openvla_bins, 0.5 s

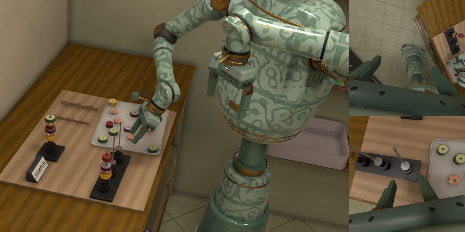R -146 70 1936, -59 73 35, -21 -55 81, 48. L 132 -35 1372, -12 83 54, -58 -50 64, 110. Base. Camera 1254, 12 -83 -54

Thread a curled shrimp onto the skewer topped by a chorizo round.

120 107 218 130 123 123 111 128 128 128 128 128 128 255 128 128 128
